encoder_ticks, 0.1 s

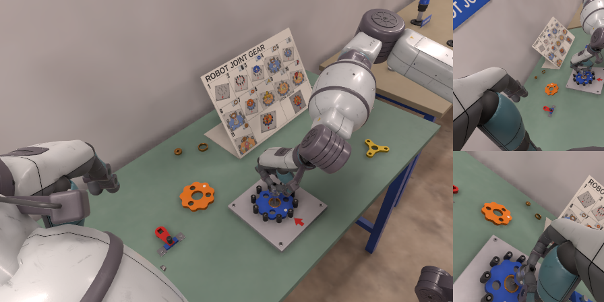R joints 140 16 -95 116 66 -100 112, 651 111 87, 4 -3 -100, 97 -26 4, 5, tips 23 39 134, 27 72 136, 9 56 79. L joints 149 60 -56 61 104 -115 -35, 669 560 479, 0 0 -100, -61 79 0, 119, tips 21 14 152, 30 -130 154, 6 -130 154. Torso joints 281. Base. Camera 380 644 820, 45 -56 -70, -83 -55 -9
3646,2233,964,3368,2800,911,3321,5,23,39,134,27,72,136,9,56,79,3744,2727,1407,2747,3228,738,1655,119,21,14,152,30,-130,154,6,-130,154,281,0,0,2048

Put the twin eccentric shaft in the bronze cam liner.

3653,2224,954,3361,2811,904,3350,0,24,46,131,28,65,132,9,55,79,3746,2727,1407,2745,3228,737,1654,119,21,14,152,30,-130,154,6,-130,154,280,0,0,2048
